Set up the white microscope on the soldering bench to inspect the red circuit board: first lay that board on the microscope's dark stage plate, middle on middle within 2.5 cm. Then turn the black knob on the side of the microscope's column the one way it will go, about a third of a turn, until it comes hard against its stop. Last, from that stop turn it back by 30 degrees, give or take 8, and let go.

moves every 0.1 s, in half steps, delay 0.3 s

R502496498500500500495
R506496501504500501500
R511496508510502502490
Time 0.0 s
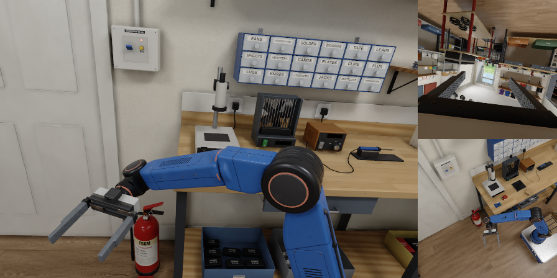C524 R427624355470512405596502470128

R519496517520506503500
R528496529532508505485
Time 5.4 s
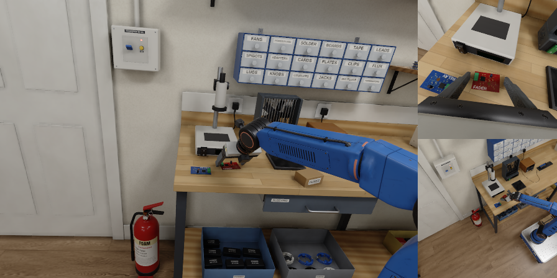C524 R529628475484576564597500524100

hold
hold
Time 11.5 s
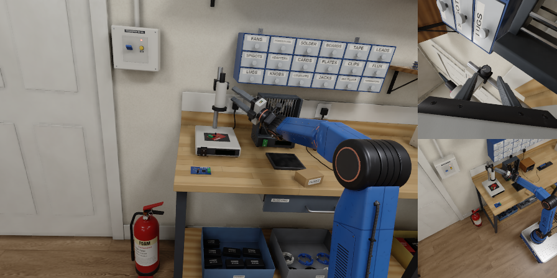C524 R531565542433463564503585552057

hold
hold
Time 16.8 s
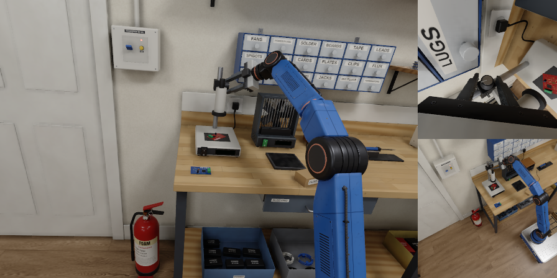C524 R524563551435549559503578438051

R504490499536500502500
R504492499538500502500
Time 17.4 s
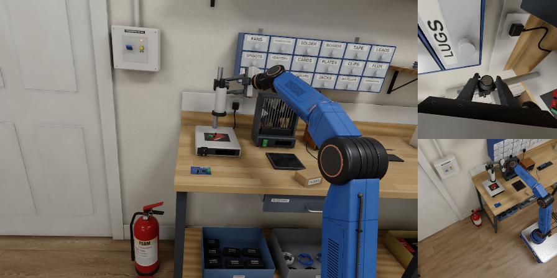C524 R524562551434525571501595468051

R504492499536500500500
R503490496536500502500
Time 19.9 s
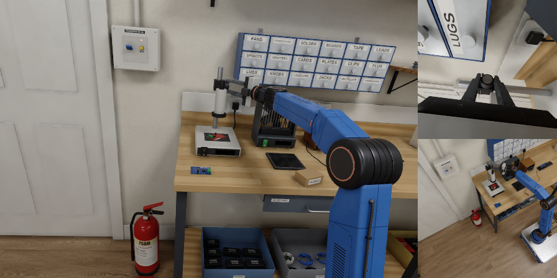C524 R524561551434504575500600494039

R502496498470500499500
R500496498468500499500
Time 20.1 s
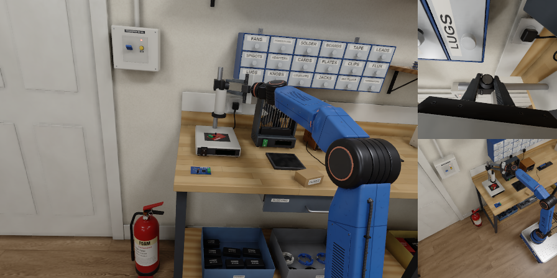C524 R524561551434514574501598482039

R500496498472500499500
R500494500478500498500
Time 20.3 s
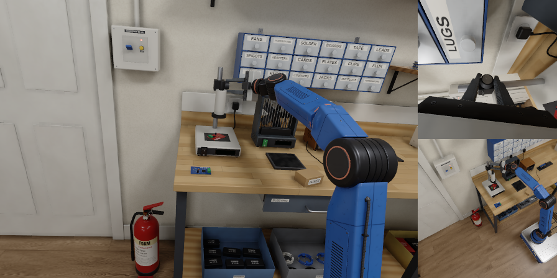C524 R524561551435521573501596474039

R500494500484500499500
R500492498490500500500
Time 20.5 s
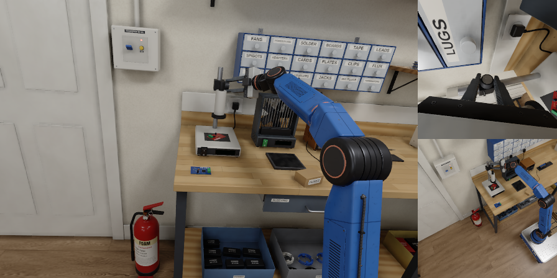C524 R524562550435532569502591459039

R500492498491500503500
R500492498489500502500
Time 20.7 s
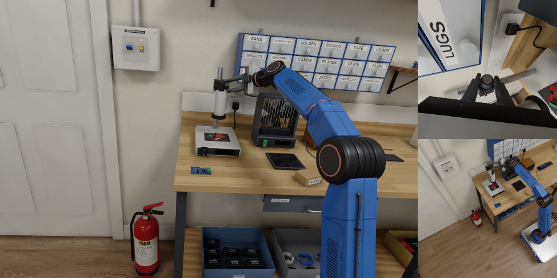C524 R524562550435538566503588452038

R500492498488500502500
R500492498488502500500
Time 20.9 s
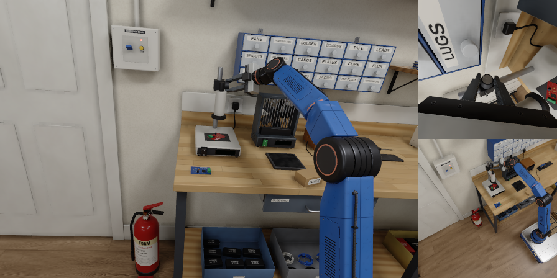C524 R524562550435540565503586449038

R500492498488500500500
R500490498488500500500
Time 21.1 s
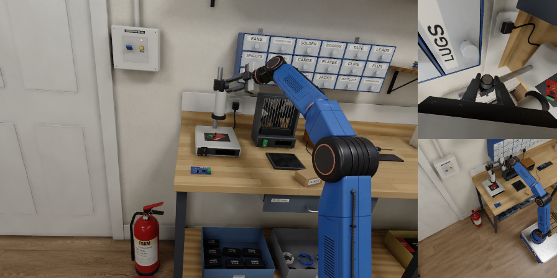C524 R524562550435543563503583445039

R500490498491500503500
R501490496496500501500
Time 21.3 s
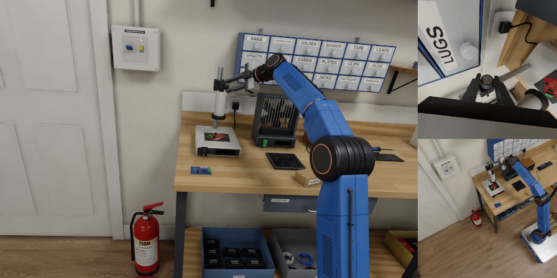C524 R524563550436546561503581442038

hold
hold
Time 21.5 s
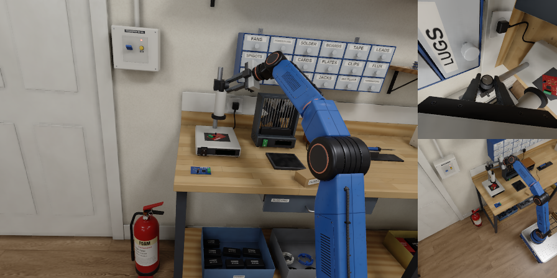C524 R524563550436550558503578437038

R501488496502500502500
R501488496508500503500
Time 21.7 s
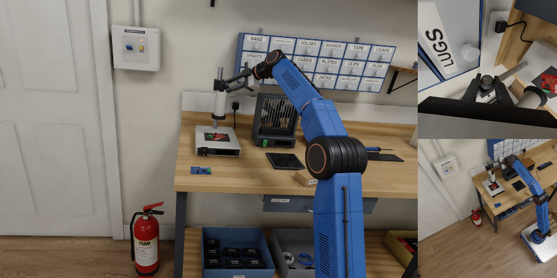C524 R524563550436551558503577436038

R500488498516500503500
R500486498526500504500
R500486498534500504500
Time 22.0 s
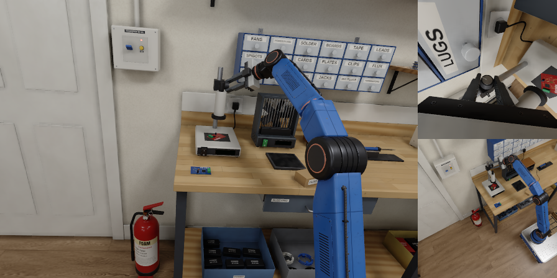C524 R524563550436550558503577437038

R501486496538498502500
R503486496538498502500
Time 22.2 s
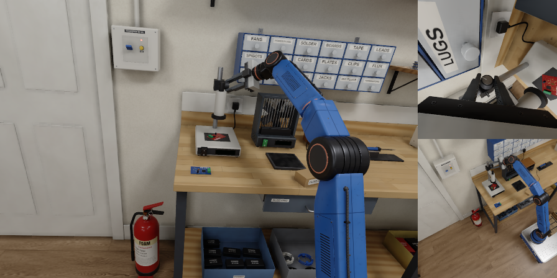C524 R524563551436546561503581442038

R503486494538498502500
R505488495538498500500
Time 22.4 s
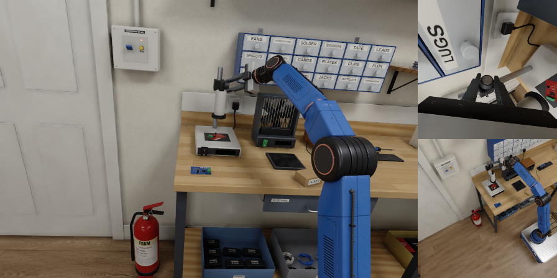C524 R524562551436538567503588453038

R505488495532500501500
R505490495522500500525
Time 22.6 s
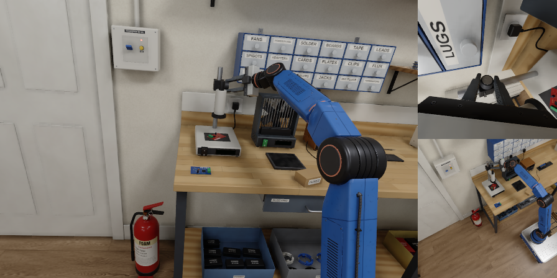C524 R524562552435528571502594465038

R505490495512500500500
hold
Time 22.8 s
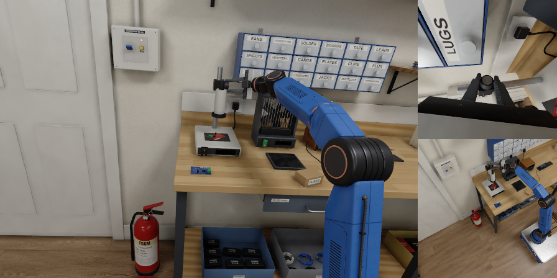C524 R524561552435517574501598478038

hold
R505492497
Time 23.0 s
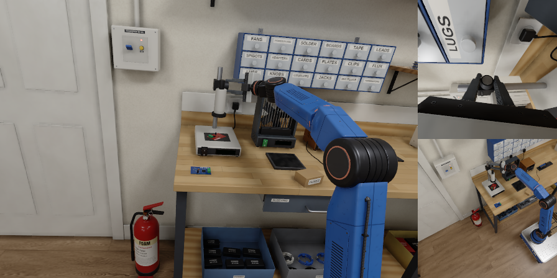C524 R524561552435512575501599485038

hold
hold
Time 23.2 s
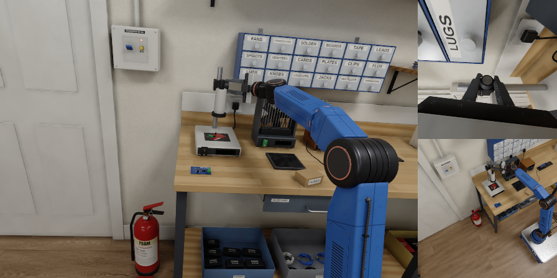C524 R524561552435512575501599486037

hold
hold
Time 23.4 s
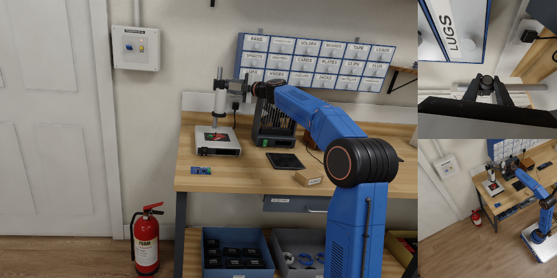C524 R524561552435512575501599486037

hold
hold
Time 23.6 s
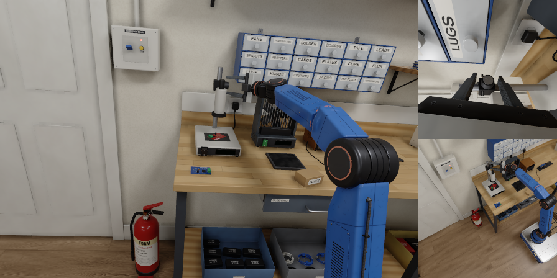C524 R524561552435512575501599486063

R508494491
R513494484
R525490470
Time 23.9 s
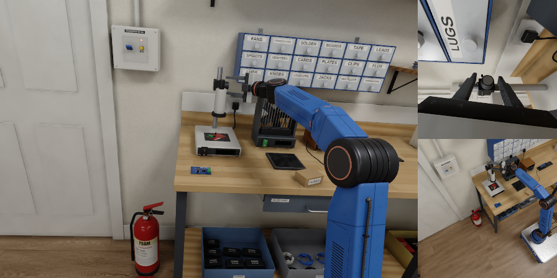C524 R524561552435512575501599486063

R535490459
R550486441
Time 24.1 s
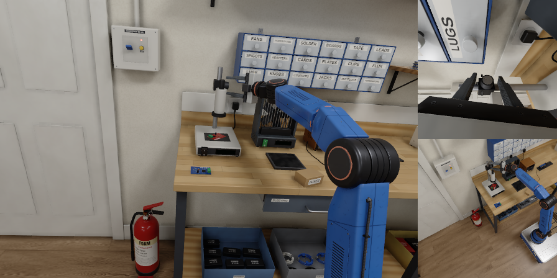C524 R525560550435511575501599486063

R560486431
R562486429
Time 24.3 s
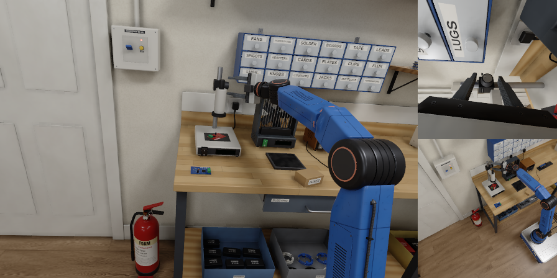C524 R528560546434511575501599486063

R555488438
R542490454
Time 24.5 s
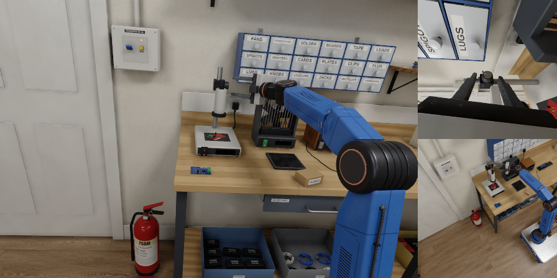C524 R535559540434511575501599486063

R527492470
R513494484
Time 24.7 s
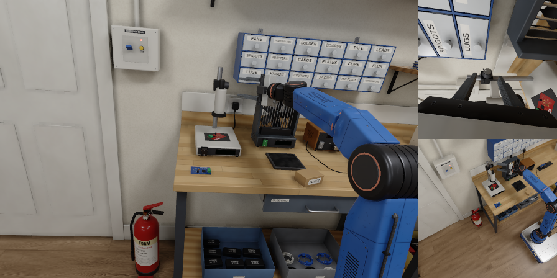C524 R540558533434511575501599486063

R505496493
hold
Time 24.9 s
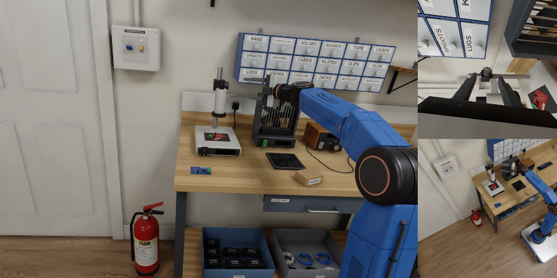C524 R543557530435511575501599486063

hold
hold
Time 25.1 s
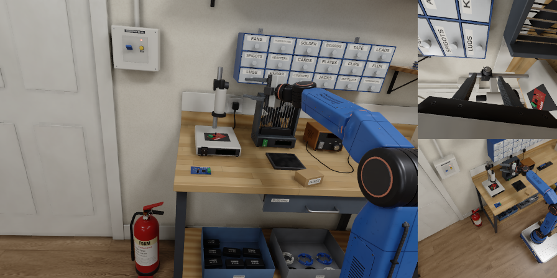C524 R544557529434511575501599486063

hold
R504494499
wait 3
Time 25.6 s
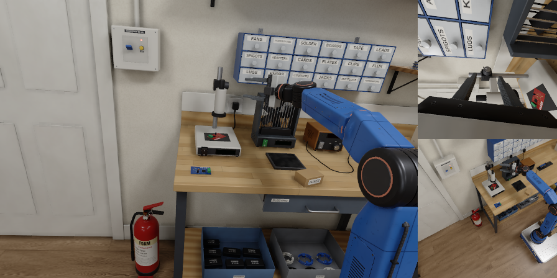C524 R544557529434511575501599486063

hold
hold
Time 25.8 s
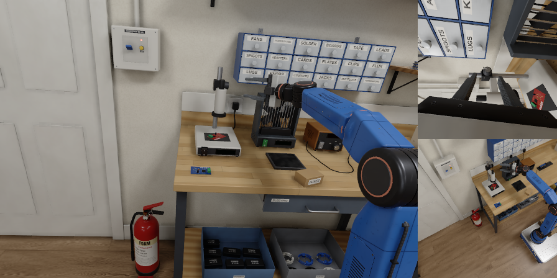C524 R544557529434512575501599486063

hold
hold
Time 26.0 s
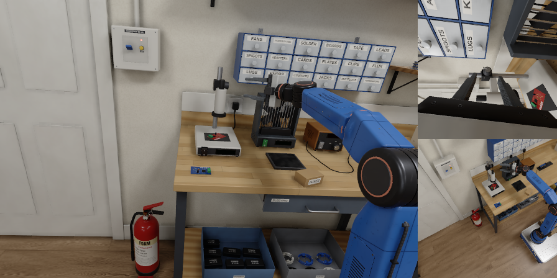C524 R544557529434511575501599486063

hold
hold
